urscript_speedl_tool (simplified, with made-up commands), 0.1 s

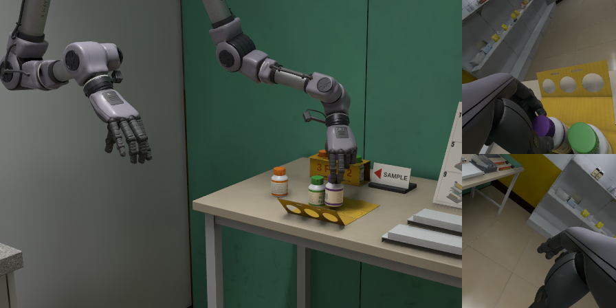R -235 404 1540, 0 100 0, 75 0 -66, 96, tips 15 -12 123, 26 105 124, 5 106 125, -16 106 122, -40 102 103. L 268 581 1906, -1 100 0, -2 0 100, 27, tips 15 -23 124, 22 -66 125, 5 -65 125, -12 -42 56, -28 -40 51. Base. Camera 676, -1 26 97, 100 2 0

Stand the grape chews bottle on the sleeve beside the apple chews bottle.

right: speedl(in_tool([0.000, 0.000, 0.000, 0.00, 0.00, 0.00]), a=5)
right: rq_move(0)
right: set_thumb([0.000, 0.000, 0.000])
right: set_index([0.000, 0.000, 0.000])
right: set_middle([0.000, 0.000, 0.000])
right: set_ring([0.000, 0.000, 0.000])
right: set_little([0.000, 0.000, 0.000])
left: speedl(in_tool([0.001, -0.001, 0.008, 0.00, 0.00, 0.00]), a=5)
left: rq_move(223)
left: set_thumb([0.000, 0.000, 0.000])
left: set_index([0.000, 0.000, 0.000])
left: set_middle([0.000, 0.000, 0.000])
left: set_ring([0.000, 0.000, 0.000])
left: set_little([0.000, 0.000, 0.000])
set_base([0.000, 0.000, 0.00])
